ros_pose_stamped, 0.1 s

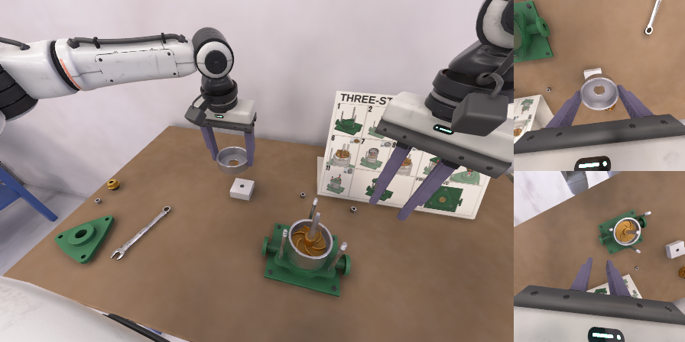R 428 -103 209, 0 0 -100, 42 91 0, 34. L 518 240 141, 17 3 -98, -12 99 1, 87. Base. Head 21 43. Camera 148 30 479, 69 26 -68, 36 -93 0
right_pose: {position: {x: 0.4276, y: -0.1030, z: 0.2091}, orientation: {x: -0.214, y: -0.977, z: -0.001, w: 0.003}}
right_gripper: {position: 0.0339}
left_pose: {position: {x: 0.5184, y: 0.2399, z: 0.1411}, orientation: {x: -0.061, y: 0.994, z: 0.008, w: 0.088}}
left_gripper: {position: 0.0868}
base: {forward: 0.0000, left: 0.0000, turn_left: 0.000}
head: {pan: 0.366, tilt: 0.743}

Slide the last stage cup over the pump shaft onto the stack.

right_pose: {position: {x: 0.4461, y: -0.1499, z: 0.2072}, orientation: {x: -0.215, y: -0.977, z: 0.002, w: 0.001}}
left_pose: {position: {x: 0.4949, y: 0.1985, z: 0.1617}, orientation: {x: -0.060, y: 0.994, z: 0.006, w: 0.087}}
left_gripper: {position: 0.0767}
base: {forward: 0.0000, left: 0.0001, turn_left: 0.000}
